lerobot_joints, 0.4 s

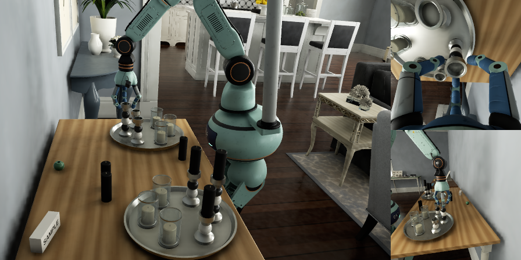R joints 12 22 112 2 38 13, 426 -94 150, 0 -1 -100, 89 -45 0, 51, tips 0 -33 147, 29 16 146, -29 17 147. Torso joints 280. Base. Camera 488 1328 650, -24 -89 -39, -97 22 9
{"j1.pos": 11.8, "j2.pos": 22.4, "j3.pos": 112.4, "j4.pos": 1.7, "j5.pos": 37.9, "j6.pos": 13.5, "grip.pos": 36, "thumb_x.pos": 0.0, "thumb_y.pos": -33.5, "thumb_z.pos": 146.6, "index_x.pos": 28.9, "index_y.pos": 16.4, "index_z.pos": 146.2, "middle_x.pos": -29.2, "middle_y.pos": 17.1, "middle_z.pos": 146.5, "t1.pos": 279.9, "forward.pos": 0.0, "left.pos": 0.0, "turn_left.pos": 0.0}

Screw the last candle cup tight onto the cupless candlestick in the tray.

{"j1.pos": 11.8, "j2.pos": 22.3, "j3.pos": 112.6, "j4.pos": 1.7, "j5.pos": 37.5, "j6.pos": -35.1, "grip.pos": 36, "thumb_x.pos": 0.0, "thumb_y.pos": -33.4, "thumb_z.pos": 146.7, "index_x.pos": 28.5, "index_y.pos": 16.2, "index_z.pos": 146.1, "middle_x.pos": -28.9, "middle_y.pos": 16.8, "middle_z.pos": 146.4, "t1.pos": 279.9, "forward.pos": -0.2, "left.pos": 0.2, "turn_left.pos": 0.0}
